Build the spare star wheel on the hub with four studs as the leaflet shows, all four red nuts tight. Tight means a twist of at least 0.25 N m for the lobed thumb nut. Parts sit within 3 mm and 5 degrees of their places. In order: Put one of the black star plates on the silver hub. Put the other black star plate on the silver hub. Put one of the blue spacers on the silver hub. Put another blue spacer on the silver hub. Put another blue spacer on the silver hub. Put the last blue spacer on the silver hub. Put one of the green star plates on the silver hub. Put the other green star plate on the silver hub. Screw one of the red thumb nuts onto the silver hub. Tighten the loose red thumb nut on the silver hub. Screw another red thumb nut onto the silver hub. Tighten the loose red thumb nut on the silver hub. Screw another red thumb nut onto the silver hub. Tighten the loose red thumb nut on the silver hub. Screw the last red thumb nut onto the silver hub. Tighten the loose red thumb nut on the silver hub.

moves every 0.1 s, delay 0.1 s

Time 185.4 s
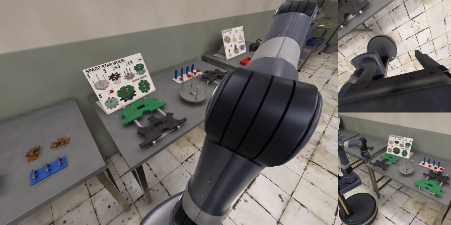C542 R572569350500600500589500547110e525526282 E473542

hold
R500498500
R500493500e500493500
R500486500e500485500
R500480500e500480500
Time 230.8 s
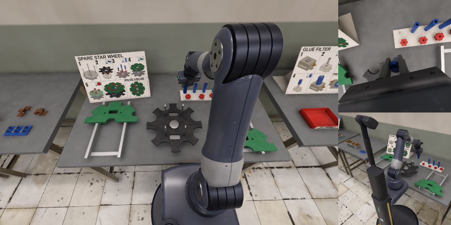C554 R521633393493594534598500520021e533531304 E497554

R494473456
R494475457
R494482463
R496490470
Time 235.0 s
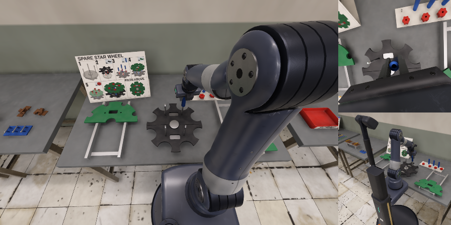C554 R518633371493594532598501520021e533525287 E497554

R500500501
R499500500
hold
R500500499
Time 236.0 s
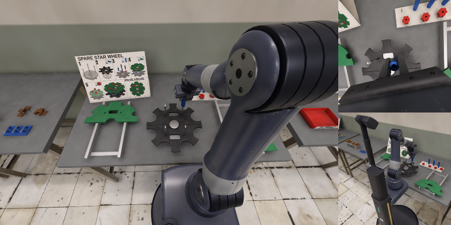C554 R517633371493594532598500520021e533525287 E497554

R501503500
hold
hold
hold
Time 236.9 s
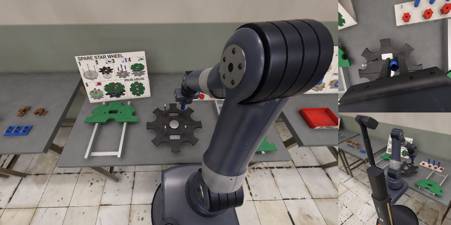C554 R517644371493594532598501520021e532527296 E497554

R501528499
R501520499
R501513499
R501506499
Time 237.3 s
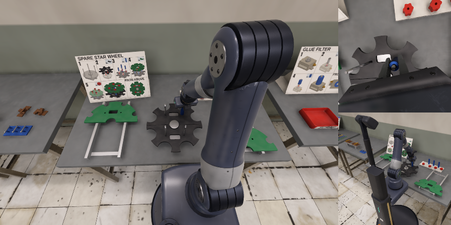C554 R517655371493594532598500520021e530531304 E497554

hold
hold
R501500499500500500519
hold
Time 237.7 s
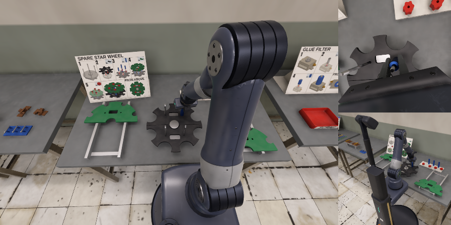C554 R517656371493594532598500520021e530531304 E497554

hold
hold
hold
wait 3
R500490500
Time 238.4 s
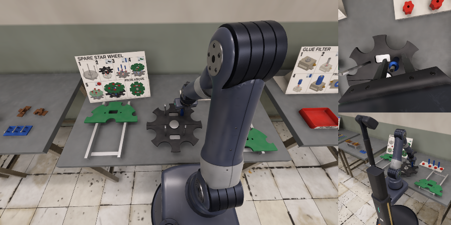C554 R517656371493594532598500520040e530531305 E497554

R500478500
R501465500
R502456502
R505454510
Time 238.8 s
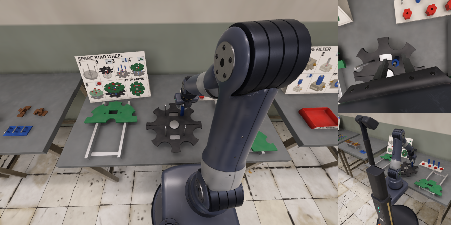C554 R517644371493594532598500520040e531528297 E497554

R510461521500501500506
R516482534
R520503542500501500500
R522514546500501500500
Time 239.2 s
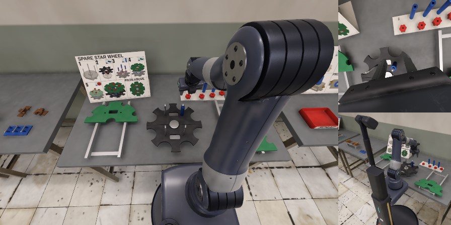C554 R524633385493594532598501519046e534528298 E497554

R521517545
R521518545501501500500
R522518545501502500500
R521518544501502500500
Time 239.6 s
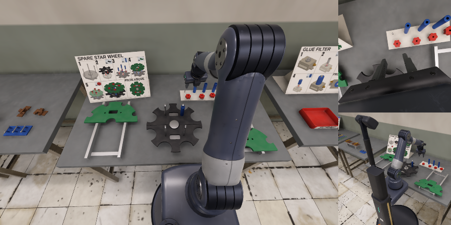C554 R531639403493594532598501518046e536535312 E497554

R521519544
R521519544501501500500
R520519542
R517519535501501499500
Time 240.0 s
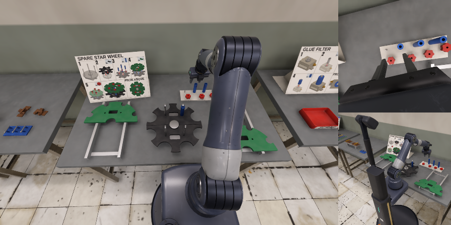C554 R541649425494594532599501516046e541551332 E497554

R512518525
R506512513501501500500
R503507504
hold
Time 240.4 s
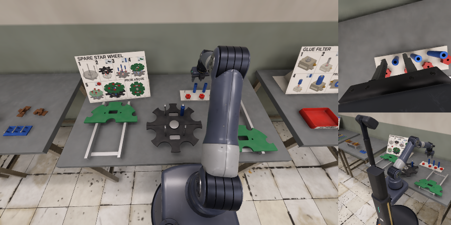C554 R545654432495594533599501515046e543558338 E497554

hold
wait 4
R499499498
hold
R500499499
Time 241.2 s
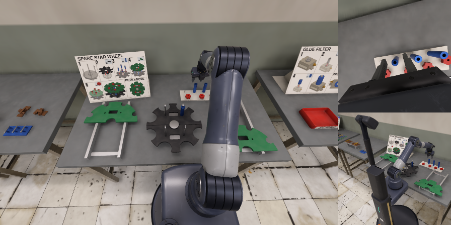C554 R544655431495594533599500514046e543559338 E497554

hold
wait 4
R499508498
R498517497
R498523497
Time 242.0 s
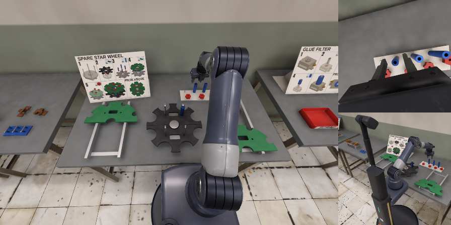C554 R544659431495594533599500514046e542560339 E497554

R499524498
R500520499
R500514499
R500507499
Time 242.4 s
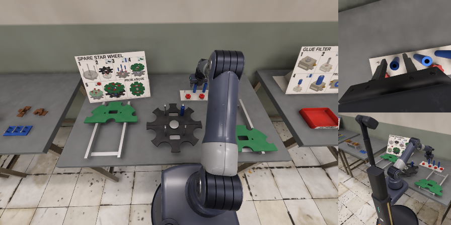C554 R544668431495594533599500515046e543564342 E497554

hold
hold
R501499499501500500460
R501499499500500500460
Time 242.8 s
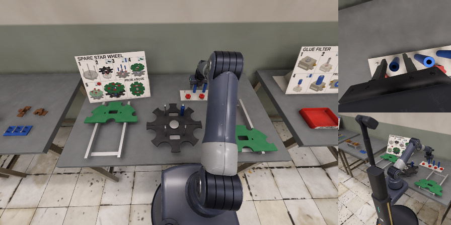C554 R544669431495594533599500515046e543565342 E497554

R500499499500500500460
R500499499500500500464
hold
hold
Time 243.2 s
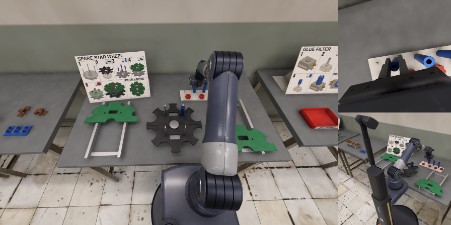C554 R544669431495594533599500515021e543565342 E497554

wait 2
R500488499
R499477498
R491468489
R483465479
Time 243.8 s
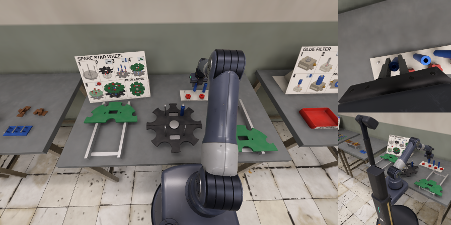C554 R544664431495594533599500514021e542562341 E497554

R476465471
R472470466
R469473463
R469475462
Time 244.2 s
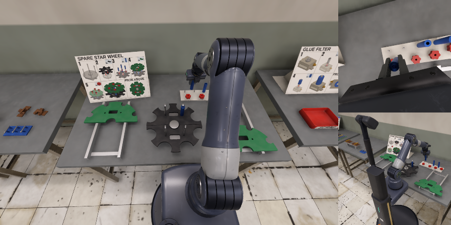C554 R534649419495594534599500514021e537548329 E497554

R469476462
R468476462
R468477461
R468477462
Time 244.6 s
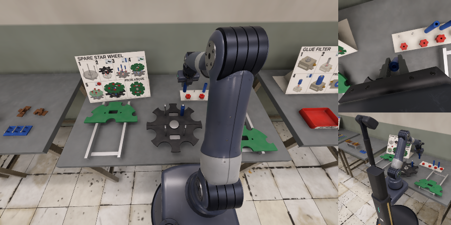C554 R520639402495594534599500514021e531536314 E497554

R468477462
R468477462
R468477461
R469479462
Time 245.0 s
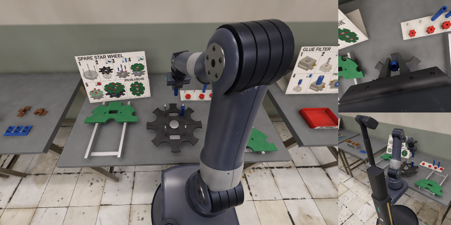C554 R506629386495594534599500514021e528528297 E497554

R473485467
R479492474
R488499484
R495502494
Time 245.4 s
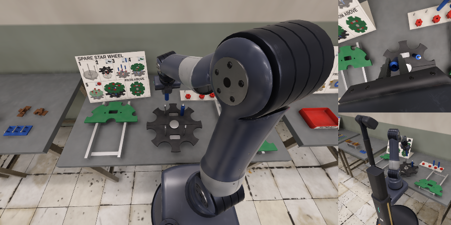C554 R494622371495594534599500514021e528525285 E497554

R499502499
hold
hold
hold
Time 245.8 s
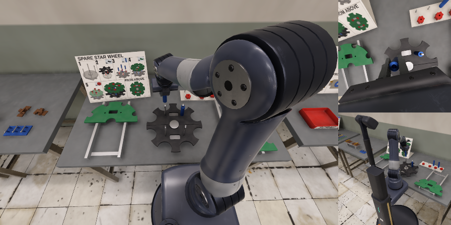C554 R493623370495594533599500514021e527524285 E497554

hold
hold
R502500500
hold
R501499500
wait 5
R500506500
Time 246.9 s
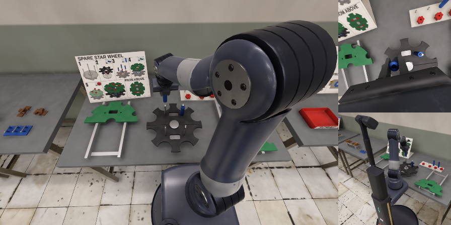C554 R493623370495594533599500514021e527525285 E497554

R500513500
R500514500
R501510499
R501508499
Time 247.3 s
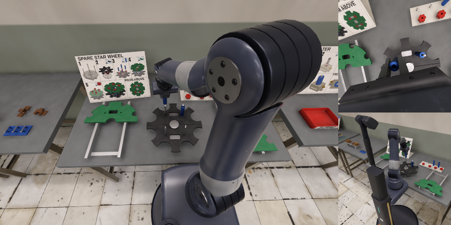C554 R493629370495594533599500514021e526525288 E497554

R501508499
R501508500
R501508500
R501508499
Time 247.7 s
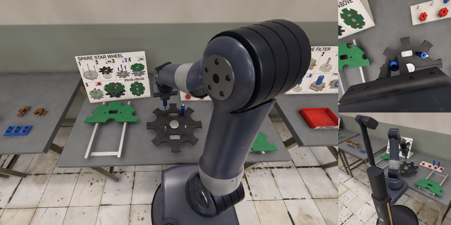C554 R493632370495594533599500514021e525526290 E497554

R500507499
hold
hold
hold
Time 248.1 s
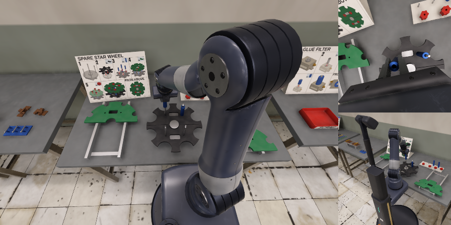C554 R493635370495594533599500514021e524526291 E497554

R501508499
R501518499
R501527500
R501531500
R501531500
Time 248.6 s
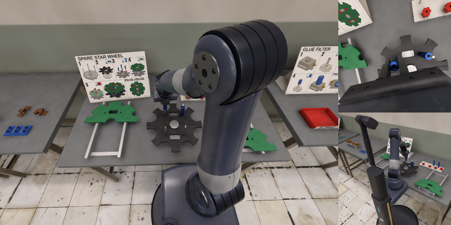C554 R493644370495594533599500514021e521529298 E497554

R501528499
R501520499
R501513499
R501506499
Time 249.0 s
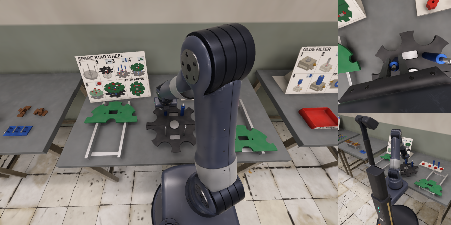C554 R493655370495594533599500514021e518533305 E497554

hold
hold
R500500500500500500519
hold
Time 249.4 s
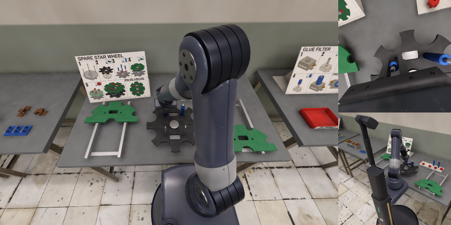C554 R493656370495594533599500514021e518533305 E497554

hold
hold
R501499499
hold
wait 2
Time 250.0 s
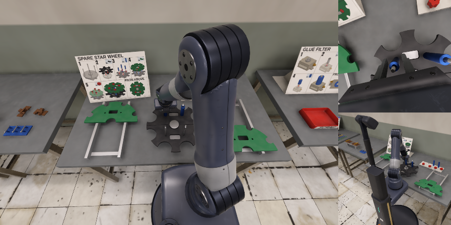C554 R493656370495594533599500514040e518533305 E497554

R501489500
R501478500
R501465500
R503456501
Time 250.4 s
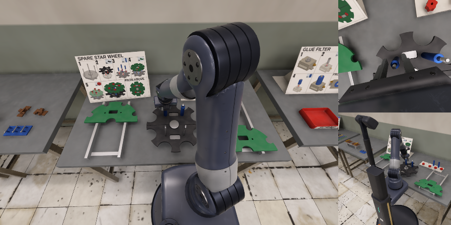C554 R493649370495594533599500514040e519531302 E497554

R511456509
R521462518500500500506
R531479527
R537496532500501500500
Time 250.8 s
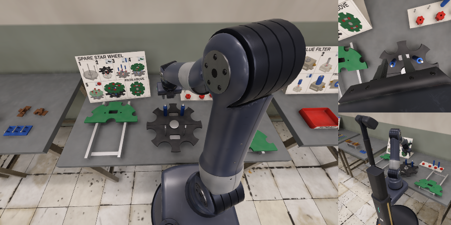C554 R501631377495594534599500515046e527527294 E497554

R540508535
R540512534500501500500
R540513533
R540513534501501499500
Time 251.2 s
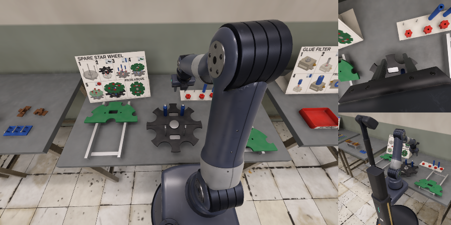C554 R516635391495594533599501513046e530530302 E497554

R539513533
R540513533500501500500
R540513534500502500500
R539513533
